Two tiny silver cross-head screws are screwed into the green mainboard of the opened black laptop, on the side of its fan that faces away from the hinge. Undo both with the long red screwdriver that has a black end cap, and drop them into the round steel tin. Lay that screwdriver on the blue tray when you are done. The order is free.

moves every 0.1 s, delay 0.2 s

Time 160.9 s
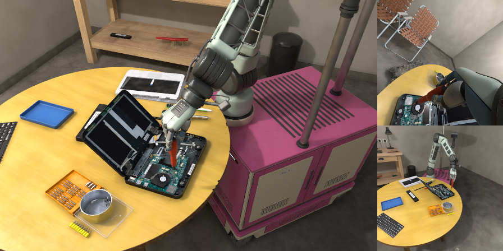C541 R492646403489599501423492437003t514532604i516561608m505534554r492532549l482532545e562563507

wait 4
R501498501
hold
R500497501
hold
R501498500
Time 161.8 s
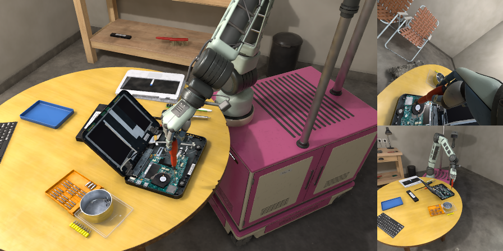C541 R492646403489599501423492437003t514532604i516561608m505534554r492532549l482532545e562563507

hold
R501500501
hold
R501500501
R501500500
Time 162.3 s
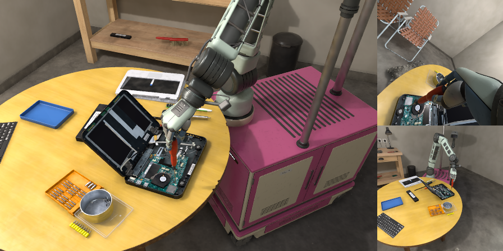C541 R492646403489599501423492437003t514532604i516561608m505534554r492532549l482532545e562563507

hold
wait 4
R501500501
hold
R500501501500498500500
R500501501500495500500
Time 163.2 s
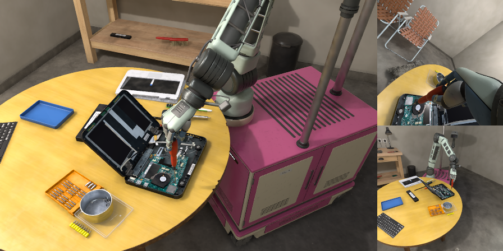C541 R493647403489599501423492437003t514532604i516561608m505534554r492532549l482532545e562564507

R500500501500490500500
R500500502500484500500
R500501503500478500500
R500501503500473500500
R499500502500472500500
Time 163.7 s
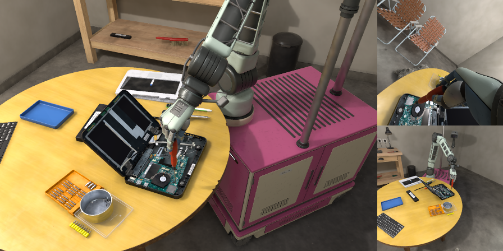C541 R492647403489599499437492423003t514532604i516562608m505534554r492532549l482532545e558562510

R499500502500472499500
R499501502500470500500
R499501502500469501500
R499500501500469500500
R499500500500470499500
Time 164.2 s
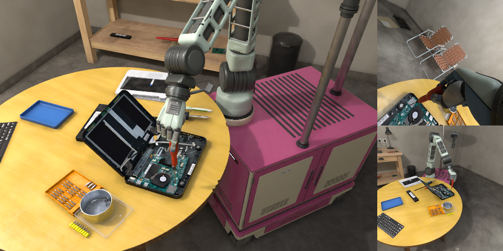C541 R491647404491599494484492402003t517532604i515562608m505534554r492532549l482532545e549562515

R499500499499470500500
R499501499499470500500
R498501500500470500500
R498501500500469499500
R499501499500470499500
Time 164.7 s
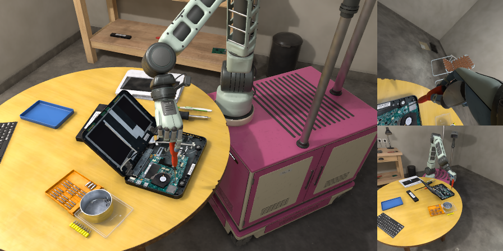C541 R491647403495599489538492408003t517532604i515562608m505534554r492532549l482532545e545564506

R499500499500471500500
R499500499501470500500
R500501498501470500500
R500501498500472500500
R500501499500475500500
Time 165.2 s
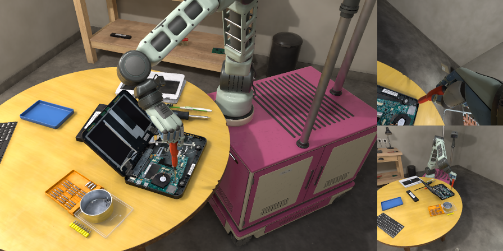C541 R490647403502599489581492442003t515533604i516562608m505534554r492532549l482532545e539569491

R500500500500480500500
R500500500501486500500
R501501500501492500500
R501501500
hold
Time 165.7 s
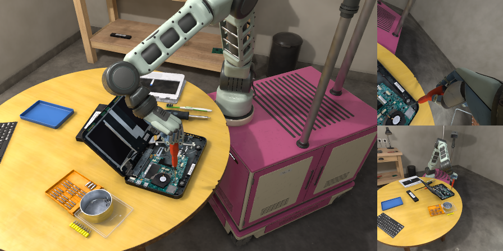C541 R490647402506599490596492475003t514533604i516562608m505534554r492532549l482532545e535575480

hold
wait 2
Re504501496
Re510504490
Re514506486
Re516507483
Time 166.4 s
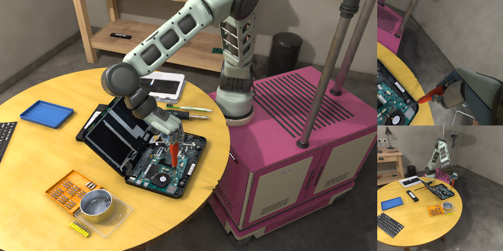C541 R490647402506599490597492476003t514533604i516562608m505534554r492532549l482532545e535576478

Re517509481
Re518510480
Re518512479
Re518514478
Re517514479
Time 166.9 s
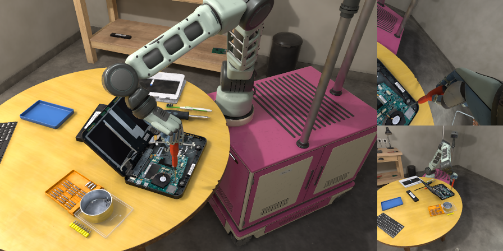C541 R490647402506599490597492476003t514533604i516562608m505534554r492532549l482532545e543579470

R501498500
R501496501
R501493501
R501491501500501500500e499496506
R501493501500507500500
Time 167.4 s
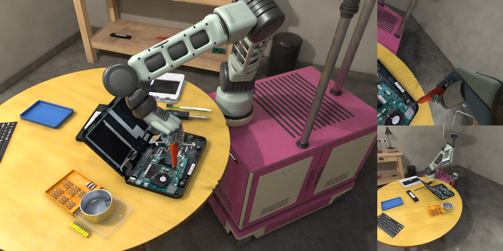C541 R490646402506599490597492476003t514532604i516562608m505534554r492532549l482532545e549584463

R501496502500515500500
R502497503500529500500
R502498504500542500500
R503498504500548500500
R503498504500549501500
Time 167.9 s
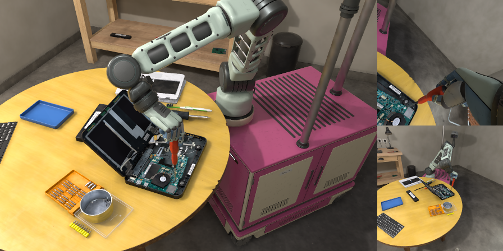C541 R490644402504599490588492454003t514532604i516562608m505534554r492532549l482532545e553580468

R503499503500549501500e549494522
R504499502500548500500e560508505
R505499501500548501500e568522491
R504498500500547501500e569534481
R503498500500539501500e558538476
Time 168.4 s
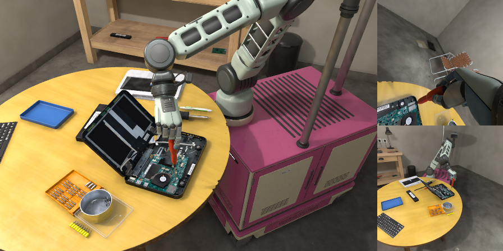C541 R491644404495599491518492402003t514532604i516562608m505534554r492532549l482532545e576576479

R503499499500532501500e546540475
R502499500500529501500e539545470
R503499499500533500500e538560460
R502500498501541500500e534576452
R502500498501546500500e523582451
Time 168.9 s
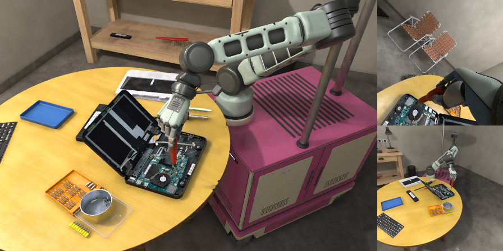C541 R492644404489599497449492414003t514532604i516562608m505534554r492532549l482532545e605596467

R502500497500548500500e508577455
R501500498500546500500e497547470
R501500498500542500500e491517485
R500498499500533500500e489504491
R500498499500525501500e488505490
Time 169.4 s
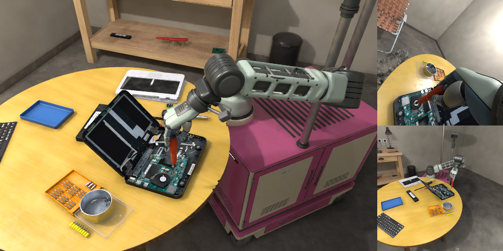C541 R493644402491599506403492479003t514532604i516562608m505534554r492532549l482532545e615633444

R500499500500517500500e492501494
R500499501500509500500e495495499
R500498501500504500500e498495502
hold
hold
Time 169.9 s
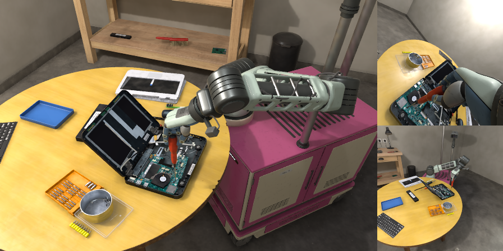C541 R493644402493599510402491520003t514532604i516562608m505534554r492532549l482532545e610634441

R501499501
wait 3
Re501489506
Re501474514
R500498502499500500500e500465520
Re498463521
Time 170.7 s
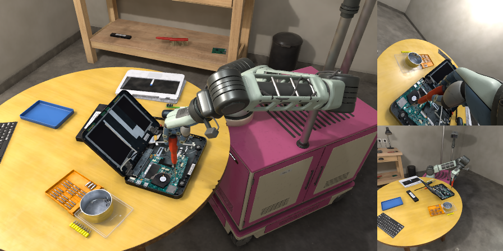C541 R493644402493599510403491521003t514532604i516562608m505534554r492532549l482532545e610631442

R501498501e496464521
Re493465522
Re491467521
Re489467521
Re487469521
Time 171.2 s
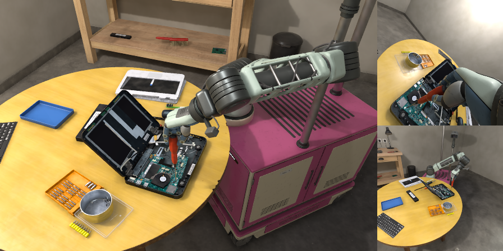C541 R493644402494599509403492521003t514532604i516562608m505534554r492532549l482532545e608612453

Re486472519
hold
hold
hold
R500500501
